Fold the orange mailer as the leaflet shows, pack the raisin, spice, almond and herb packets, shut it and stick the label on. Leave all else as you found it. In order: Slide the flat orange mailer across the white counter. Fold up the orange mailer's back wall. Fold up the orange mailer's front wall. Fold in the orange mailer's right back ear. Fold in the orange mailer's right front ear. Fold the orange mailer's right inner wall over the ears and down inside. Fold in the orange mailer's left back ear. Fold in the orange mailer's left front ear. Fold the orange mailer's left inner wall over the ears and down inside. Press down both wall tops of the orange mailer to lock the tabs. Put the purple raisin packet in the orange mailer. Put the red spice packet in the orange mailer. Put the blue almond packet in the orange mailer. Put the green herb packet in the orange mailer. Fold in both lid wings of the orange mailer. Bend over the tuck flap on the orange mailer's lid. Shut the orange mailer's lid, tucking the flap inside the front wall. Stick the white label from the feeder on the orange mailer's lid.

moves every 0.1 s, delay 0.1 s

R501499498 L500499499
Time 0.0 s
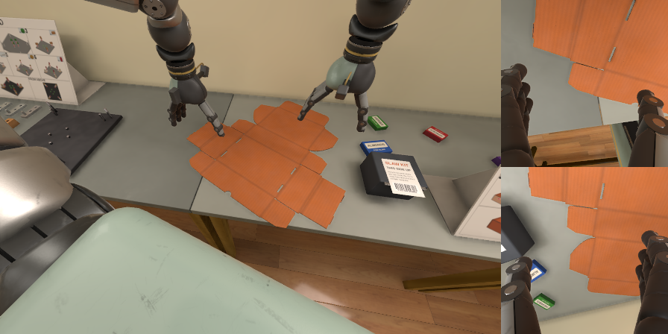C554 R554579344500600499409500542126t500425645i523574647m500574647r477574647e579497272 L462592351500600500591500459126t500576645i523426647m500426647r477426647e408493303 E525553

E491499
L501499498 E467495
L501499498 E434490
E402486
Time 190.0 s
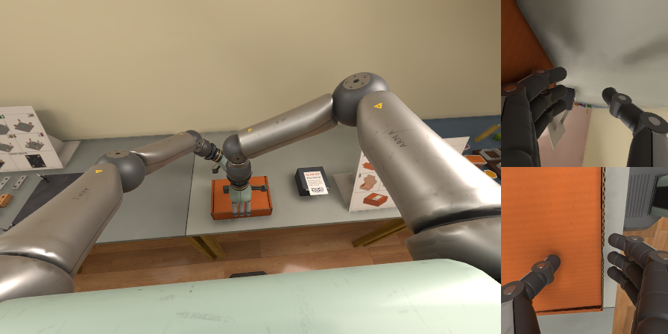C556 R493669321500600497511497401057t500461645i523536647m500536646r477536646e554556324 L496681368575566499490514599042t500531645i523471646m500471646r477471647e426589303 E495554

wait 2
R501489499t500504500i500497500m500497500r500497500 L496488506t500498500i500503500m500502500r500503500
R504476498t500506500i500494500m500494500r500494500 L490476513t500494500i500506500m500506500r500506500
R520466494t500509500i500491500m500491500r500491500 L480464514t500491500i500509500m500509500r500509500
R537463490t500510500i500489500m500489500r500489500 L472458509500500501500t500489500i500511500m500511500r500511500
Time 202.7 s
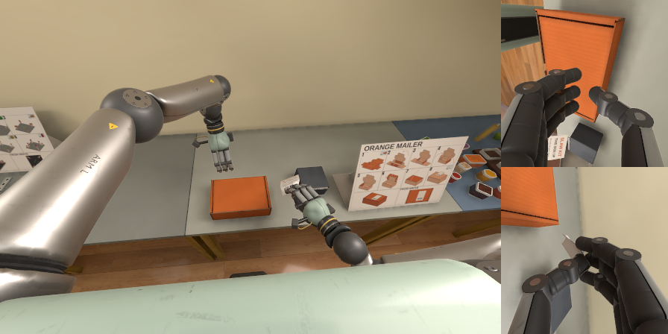C556 R536643323455528585497405530000t500495642i523499644m500507647r477499643e634588266 L476651351515590459490543590010t500515645i523487647m500487647r477487646e445558313 E495554

R446502501e462539522
R449502501e461539513
R451502502e461538505
R455504501e464535499
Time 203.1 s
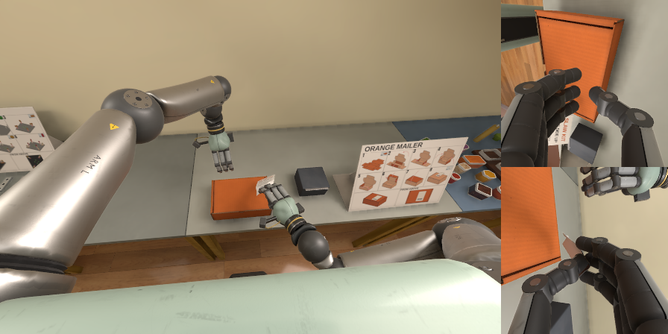C556 R513645323454528584497405530000t500495642i523500645m500507647r477499643e618607273 L476651351515590459490543590010t500515645i523487647m500487647r477487646e446558313 E495554

R464506500m500478488e471527495
R476508499e480517497
R489504499e491506501
R497500499e499500502
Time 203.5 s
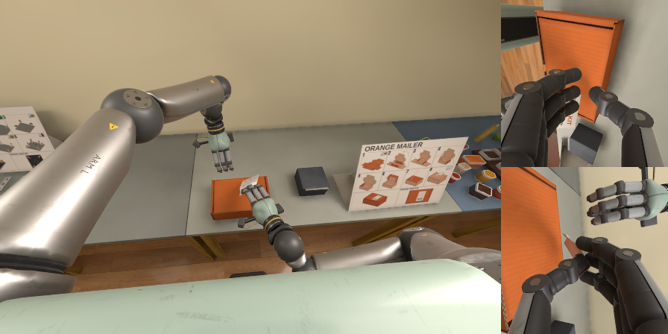C555 R500648324454528584497405530000t500495642i523500645m500507647r477499643e605619271 L476651352515590459490543590010t500515645i523487647m500487647r477487646e447558314 E495554

Re501499501
hold
hold
hold
L497499497
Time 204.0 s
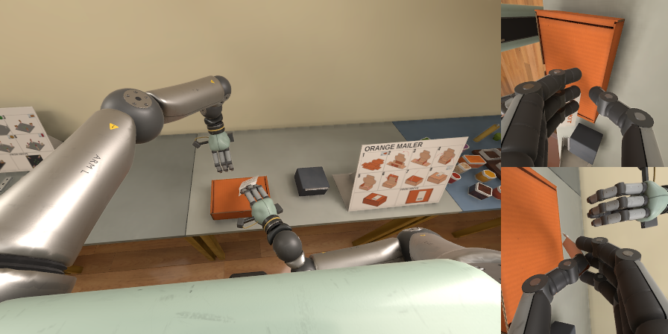C556 R499648324454528584497405530000t500495642i523500645m500507647r477499643e604620271 L476651352515590459490543590010t500515645i523487647m500487647r477487646e446558313 E495554

R498500499t500509496m500477487 L496499497
hold
R499499499
hold
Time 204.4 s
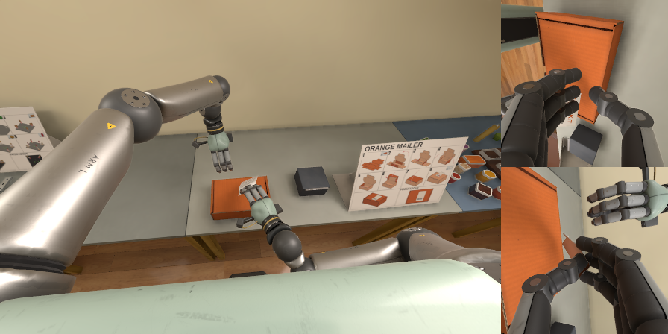C555 R499648324454528584497405530000t500495643i523500645m500507647r477499643e604620271 L475651351515590459490543590010t500515645i523487647m500487647r477487646e446558314 E495554

hold
R498506501501502513500
R497513503503504526500
R496515502504504530500
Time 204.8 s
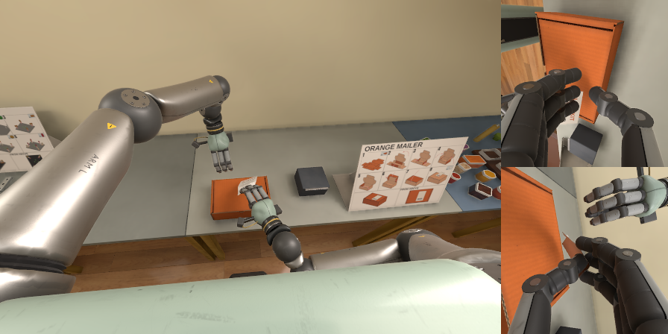C555 R499650325452521585510405529000t500495643i523500645m500507647r477499643e604620271 L475651351515590459490543590010t500515645i523487647m500487647r477487646e446558314 E495554

R496513502504504529500
R497508501502503518500
R499503499501501506500
Ri500497499m500477486
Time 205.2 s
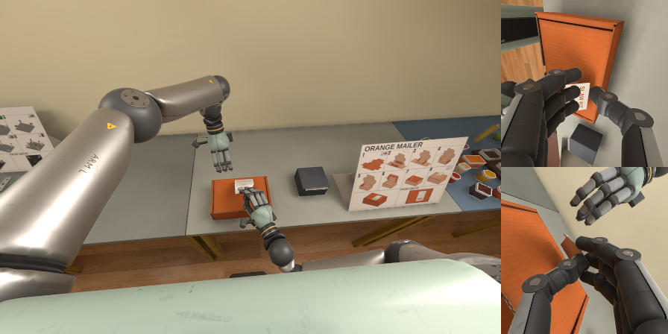C555 R498654326453502588543413525000t500495643i523500645m500507647r477499643e599626265 L475651351515590459490543590010t500515645i523487647m500487647r477487646e446558314 E495554

hold
R500499499
hold
R500499500
hold
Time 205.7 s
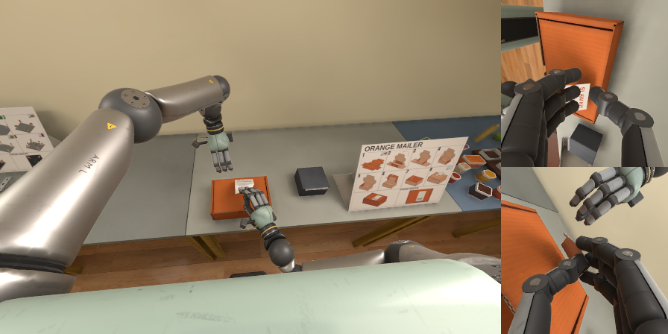C555 R498654326452501588543413525000t500495643i523500645m500507647r477499643e598626265 L475651351515590459490543590010t500515645i523487647m500487647r477487646e445558314 E495554

hold
hold
R500502500500499500500 L516510491e505503500
R501505500500498500500 L533521484e508505499
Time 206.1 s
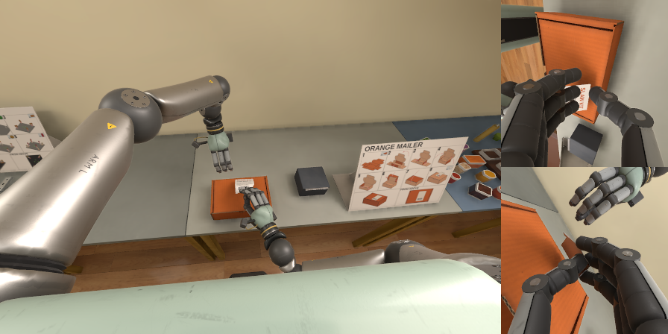C555 R498654326452502588543413525000t500495643i523500645m500507647r477499643e599626265 L475651351515590459490543590010t500515645i523487647m500487647r477487646e446558314 E495554

R501506500 L536524481e509506498
R501505499 L530522482e509510498
R499504499 L522522485e511514498
R499503499t500508496 L515521488
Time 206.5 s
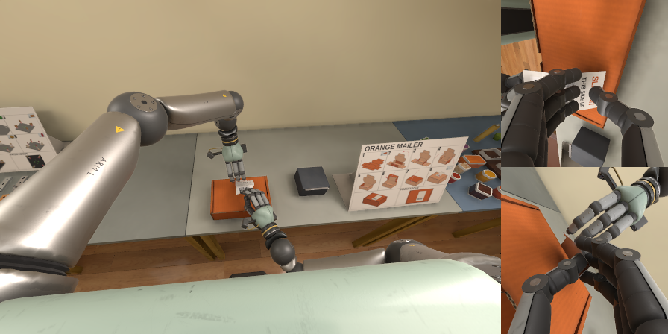C555 R498657326451502587542413525000t500495643i523500645m500507647r477499643e599625266 L489661345515590459490543590010t500515645i523487647m500487647r477487646e448560313 E495554

R499502499 L507517493
L501512497
L499507498
R499499499 L499504498
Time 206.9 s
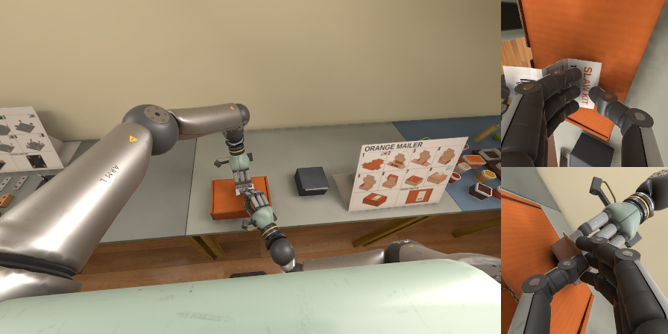C555 R498658327451502587542413525000t500494643i523499645m500506647r477499643e599626265 L494669342515590459490542590008t500513644i523487647m500487647r477487646e452565312 E495554

Lt500503501
Lt500505502
hold
L499502496t500506503
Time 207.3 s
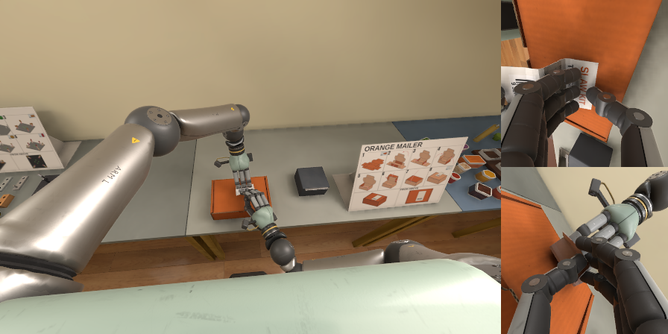C555 R498658327451502587542413525000t500494643i523499645m500506647r477499643e599626266 L494669343515590459490542590006t500511643i523487647m500487647r477487646e452566312 E495554

Lt500507503
Lt500508503
Lt500509503
R499498499 L499498496
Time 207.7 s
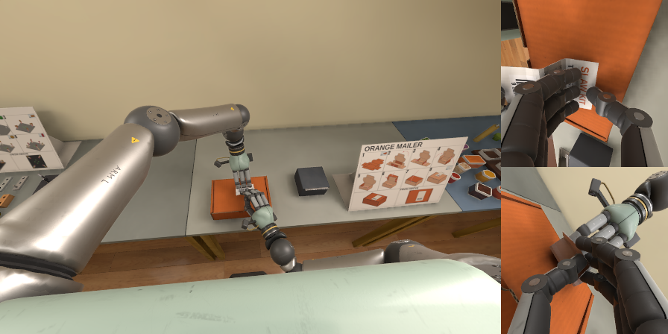C555 R498658327451502587542413525000t500494643i523499645m500506647r477499643e599626266 L494669343515590460490542590006t500511643i523487647m500487647r477487646e452566312 E495554

R499496501 L499495497t500510504
R499497504 L498496502
R499499507 L498498508t500505502
R499500509 L498500509t500503501
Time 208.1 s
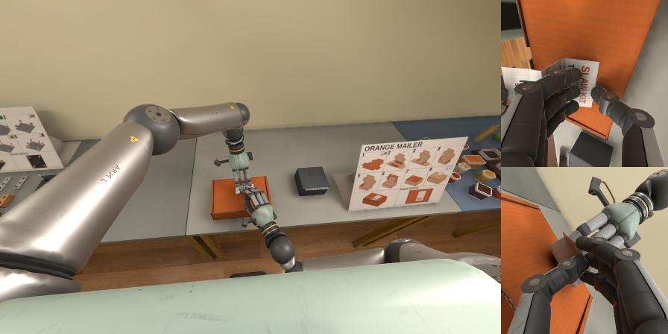C555 R498657328451502587542413525000t500494643i523499645m500506647r477499643e599625266 L494668344515590459490542590012t500517646i523487647m500487647r477487646e452565313 E495554

R499501509 L499500508
L499500504t500503501
Lt500503501
Lt500502501
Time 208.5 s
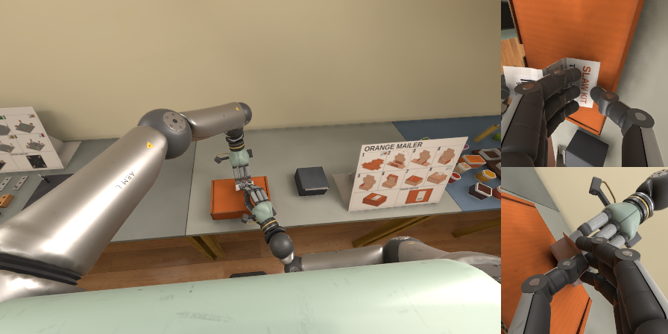C555 R498658331451501587542413525000t500494643i523499645m500506647r477499643e598625267 L494668347515590459490543590011t500516646i523487647m500487647r477487646e458567311 E495554

hold
Lt500502500
hold
R499500499 Lt500502500
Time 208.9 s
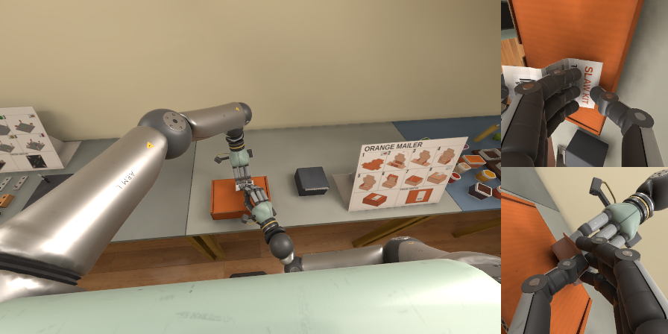C555 R498658331451502587542413525000t500494643i523499645m500506647r477499643e598625267 L494668347515590459491542590011t500516645i523487647m500487647r477487646e458567311 E495554

R498500499 L498499498
Lt500501500
hold
hold
L499498495498499497500
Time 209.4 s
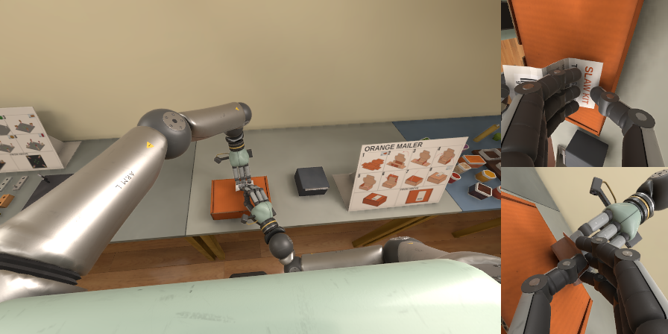C555 R498658331451502587542413525000t500494643i523499645m500506647r477499643e598625267 L494668347515590459490542590011t500516645i523487647m500487647r477487646e458567311 E495554

L498497493495498494500
L498498492494497494500t500499500
L499501493496498495500
L500503494498499497500t500498500m500497501
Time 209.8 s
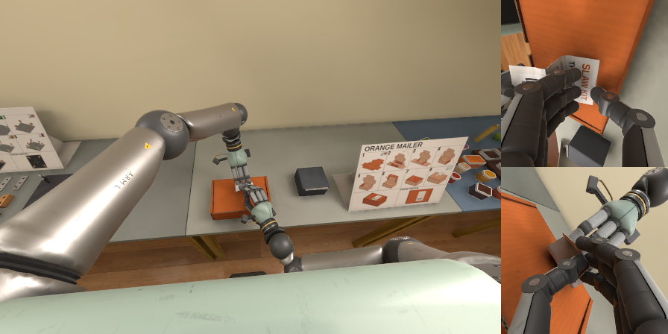C555 R498658331451502587542413526000t500494643i523499645m500506647r477499643e598625267 L493668345523586454491549587009t500516645i523488647m500490646r477487646e456569311 E495554

L500504496t500499500m500496501
L500504496
Lm500495501
L499503496
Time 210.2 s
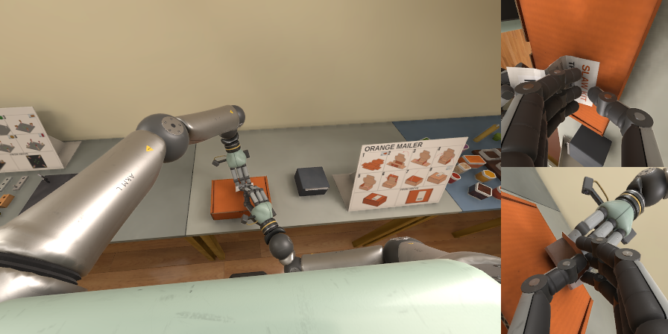C555 R498658331451502587542413526000t500494643i523500645m500506647r477499643e598625267 L494669345524585453491550586006t500513644i523487647m500489646r477487646e456569311 E495554

Lt500503501
Lt500504502m500496501
Lt500505502m500496501
R499499500499500500500 L499501496
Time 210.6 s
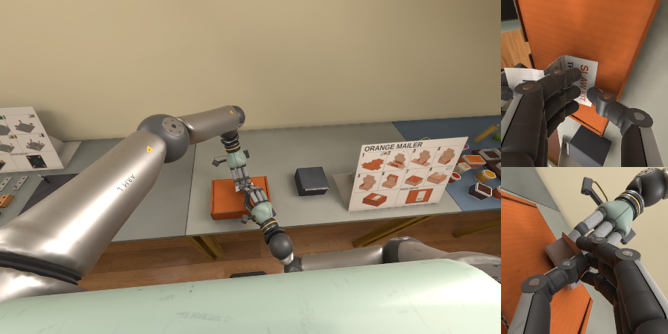C555 R497658331451502587542413526000t500494643i523500645m500506647r477499643e598625267 L493669345524585453491550586006t500512644i523487647m500488646r477487646e456570311 E495554

R499500497496500500500 L499496497t500506502
R500501495493500499500 L500491498501500501500t500506503m500495501
R500504492490500499500 L500490497505502505500
R500506490487500499500 L500490497509504509500t500499500m500500501
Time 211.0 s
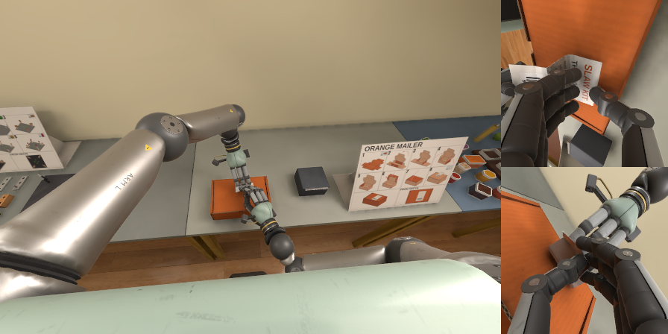C556 R498658330451507587542414531000t500494643i523500645m500506647r477499643e600624267 L494668345524585454491550586013t500516645i523487647m500485647r477487646e456568311 E495554

R500508489486500498500 L500493497507503506500m500503500
R500508490487500498500 L499496498503501502500
R500508492489500499500 Lm500502499
R500506494491500499500
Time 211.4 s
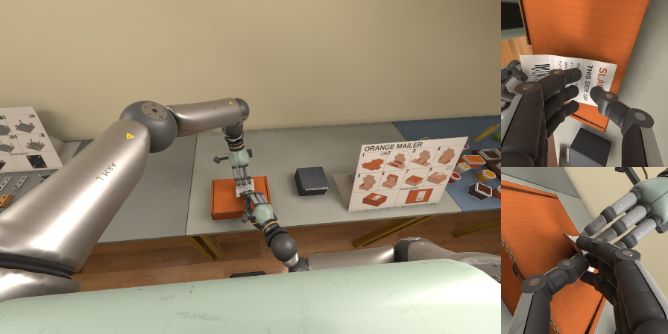C555 R498662326451525584540421547000t500494643i523500645m500506647r477499643e603623267 L494665345515591461490541591012t500516646i523487647m500486647r477487646e451563313 E495554

R499503496494500500500e502497506
R499500498498500500500
hold
Rt500509497i500497498r500498499
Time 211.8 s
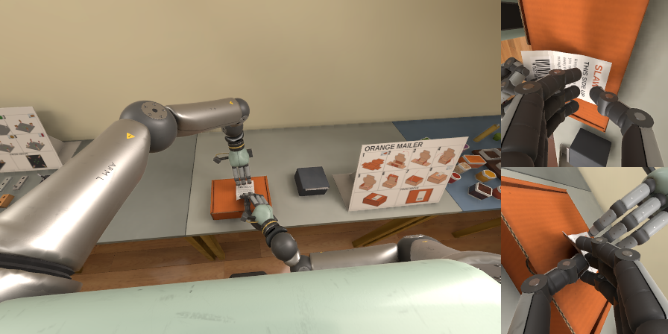C555 R498664324451533581539426554000t500494643i523499645m500506647r477499643e604622268 L494665345515591461490541591011t500515645i523487647m500487647r477487646e451563313 E495554

hold
hold
hold
L500499499
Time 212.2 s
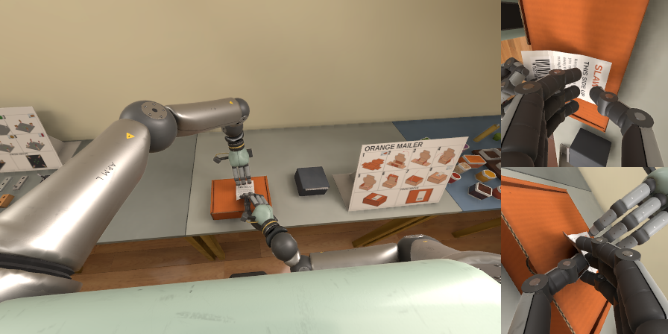C555 R498664324451533581539426554000t500494643i523499645m500506647r477499643e604622268 L494665345515591461490541591011t500515645i523487647m500487647r477487646e451563313 E495554

hold
hold
hold
R500500499500498500500 L498505492503500501500
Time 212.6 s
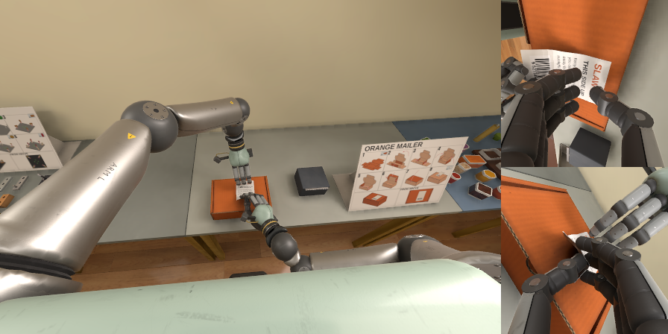C555 R498664324451533581539426554000t500494643i523500645m500506647r477499643e604622268 L494665345515591461490541591011t500515645i523487647m500487647r477487646e452563313 E495554

R500500499500497500500i500498499r500497498 L499507489507500501500e472506502
R499501499500497500500 L499505492506500500500
L499505495
L500506497
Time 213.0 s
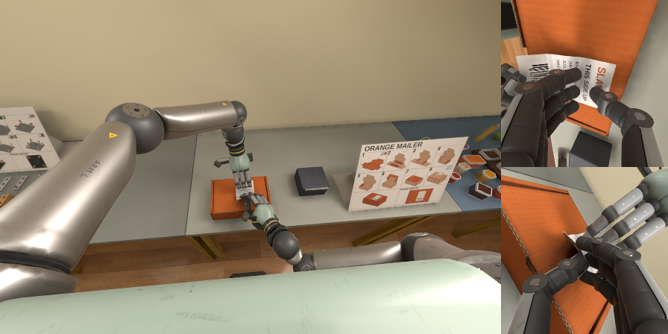C555 R498664325449533579538426555000t500494643i523500645m500506647r477499642e606620269 L494667343514593467490534593011t500515645i523487647m500487647r477487646e443565313 E495554

L500506498
L499505498t500501500
L499504498
Lt500504502
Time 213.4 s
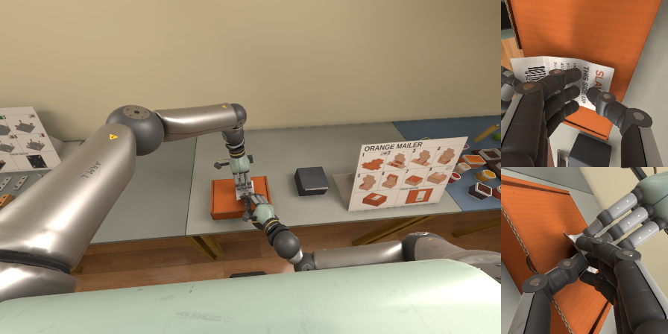C555 R498664325448533579537426555000t500494643i523500645m500506647r477499642e606620269 L494669343514594468490534594007t500511644i523487647m500487647r477487646e443566313 E495554

Lt500506502
Lt500507503
hold
R499500499t500507497i500498499m500482490r500498499 Lt500508503
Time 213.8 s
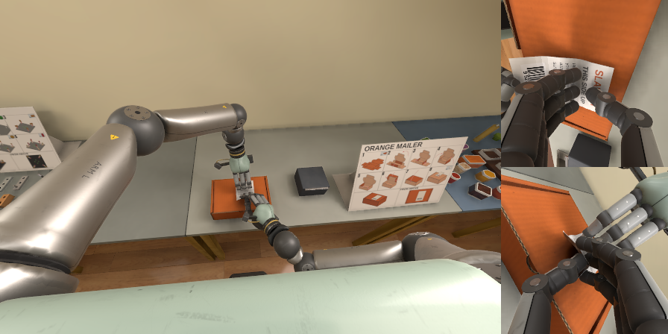C555 R498664325448533579537426555000t500494643i523500645m500506647r477499642e606620269 L494669343514594468490534594006t500511643i523487647m500487647r477487646e444566313 E495554

Rt500502499i500499500m500494497r500499500 Lt500509503
R499499499t500499500i500501500m500501500r500501500 Lt500509504
R499498499 Lt500510504
Rt500499500i500501500r500501500 Lt500511504
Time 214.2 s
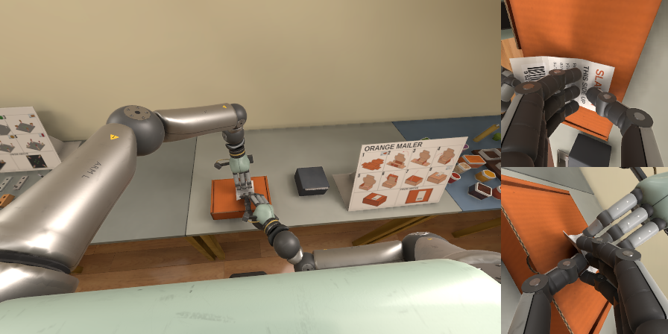C555 R498664325449533579537426556000t500494643i523500645m500508647r477499642e606620269 L494669343514594468490534594007t500511643i523487647m500487647r477487646e444566313 E495554

R499497500t500498500i500502500m500500499r500502500 Lt500511504
R499496500t500496500i500503500m500502499r500504500 Lt500512504
Rt500491501i500510501m500507500r500509502
R499498498t500485501i500515501m500510500r500514503 Lt500513505
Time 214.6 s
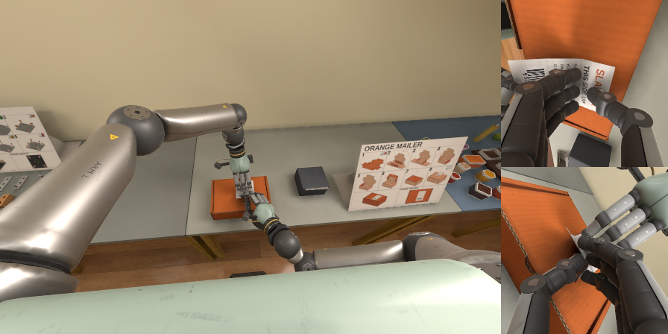C555 R498663325449533579537426556000t500492643i523502645m500509647r477501642e607619269 L494669343514594468490534594007t500512644i523487647m500487647r477487646e444566313 E495554

R499498496t500479501i500517501m500511500r500517503
R500498494t500481501 Lt500514505
R501498490t500485500r500508501
R503498486t500491500r500504501 Lt500514505
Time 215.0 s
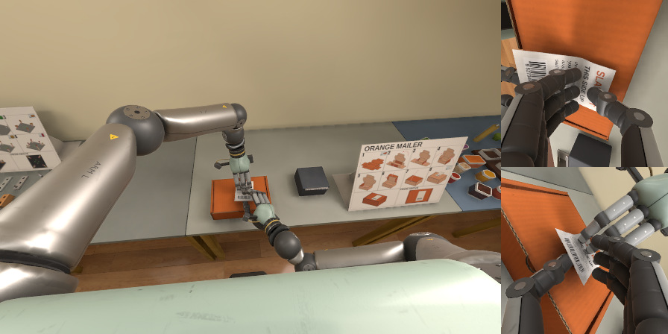C555 R499663324449533579537426555029t500474645i523519646m500520647r477518646e607619269 L494669343514594467490534594008t500512644i523487647m500487647r477487646e444566313 E495554

R505498481t500496500 Lt500515505
R507498474t500500499i500501500 L498504498t500516505
R509496465t500502500e508500484 Lt500517505
R512493462t500505500e509499483 Lt500515504
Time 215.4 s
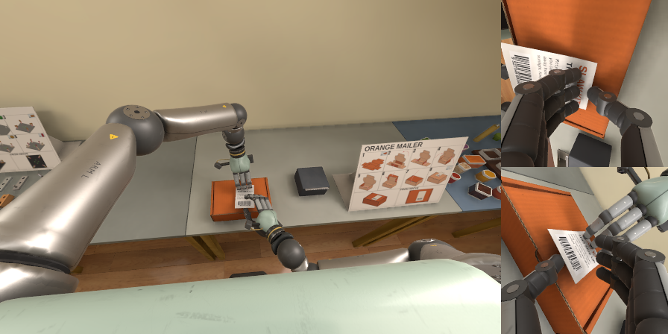C555 R501662316448533579537426555038t500466645i523521646m500522647r477521646e609620264 L494669342514594467490534594008t500512644i523487647m500487647r477487646e444566313 E495554

R513489461t500506500e510498480
R513487461t500507500e511498478 Lt500514504
R511485465t500506500e510497476
R508485473t500505500e510497473
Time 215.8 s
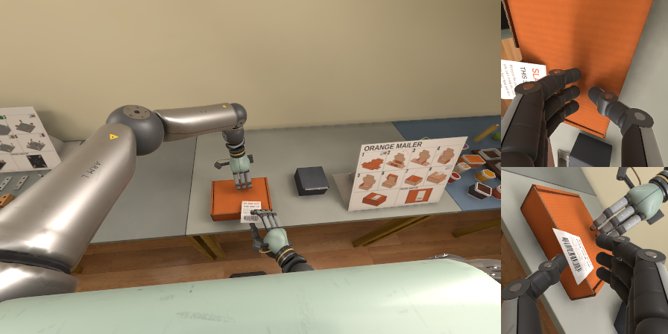C555 R507657300448533579537426556033t500471645i523522646m500522647r477521646e614619256 L494669343514594468490534594009t500514645i523487647m500487647r477487646e443566314 E495554

R504491485t500504500e506498481
R501497495
hold
hold
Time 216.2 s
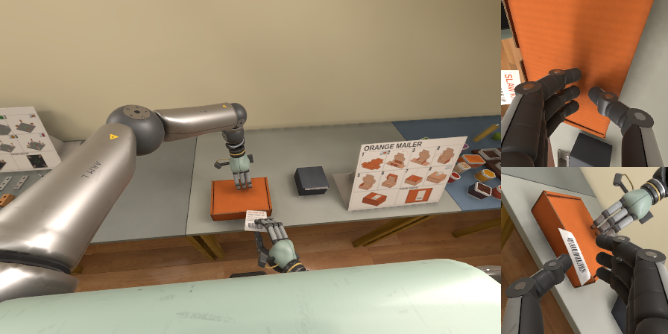C555 R510653293449533579537426556028t500477645i523522646m500522647r477521646e617618248 L494669343514594468490534594009t500514645i523487647m500487647r477487646e443566314 E495554

Lt500514504
Rt500499501
hold
Lt500514503
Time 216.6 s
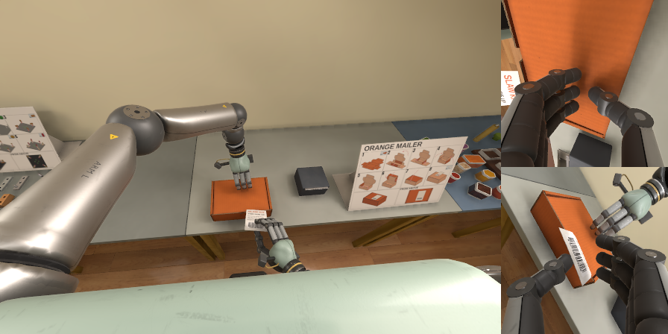C555 R510653293449533579537426555027t500477645i523522646m500522647r477521646e617618248 L494669343514594468490534594009t500514645i523487647m500487647r477487646e443566314 E495554

Rt500499500
Rt500499500
Lt500513504
hold
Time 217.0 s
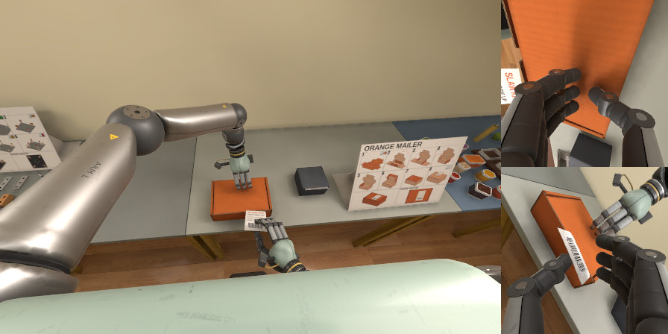C555 R510653293449533579537426556029t500476645i523522646m500522647r477521646e617618248 L494669343514594468490534594010t500514644i523487647m500487647r477487646e443566313 E495554

hold
R498496500t500499499 L498497499
R498492502 L498491499501500501500
R497490508500499499500 L499489502507501506500t500509503
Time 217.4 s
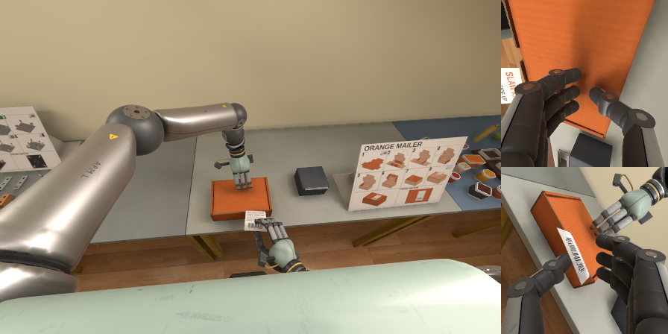C555 R510653293449533579537426555029t500475645i523522646m500522647r477521646e617618248 L494668343514594467490534594013t500517645i523487647m500487647r477487646e443566313 E495554

R495490515501498499500 L500488503513503511500t500500501
R492491523501496499500 L501487502515502509500t500492498
R490494531500495499500 L500488500513500504500t500490497
R489498537500495499500 L499492499508500501500
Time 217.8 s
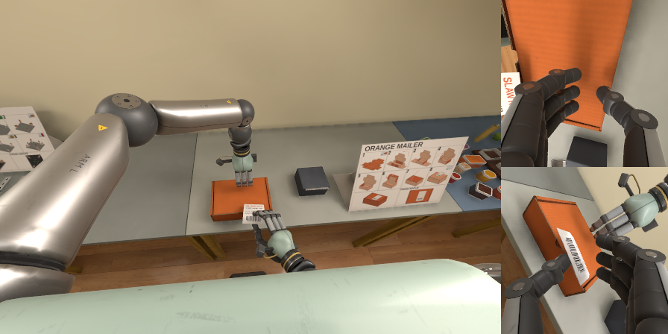C555 R508649300446533578535425556030t500474645i523522646m500522647r477521646e618616252 L494663344502598483490517598018t500523647i523487647m500487647r477487646e441559314 E495554

R488503539500495499500e501486535
R489507536500495499500
R491508533500496499500
R493511523t500501501
